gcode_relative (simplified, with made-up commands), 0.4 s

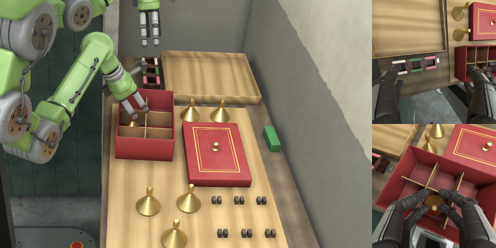R 330 125 874, 45 17 -88, 36 -93 0, 18, tips 19 -17 146, 18 17 147, -18 18 147, -18 -18 146. L 378 396 959, 14 -28 -95, -12 -96 27, 126, tips 18 74 147, 18 -74 147, -18 -74 147, -18 74 147. Base. Camera 262 -1077 1762, 14 78 -61, 99 -9 11

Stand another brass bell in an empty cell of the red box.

T1 G91 G1 X21.9 Y-45.1 Z24.2 A0.2 B-0.2 C-3.6 S18.5
T2 G91 G1 X0.0 Y0.3 Z-0.1
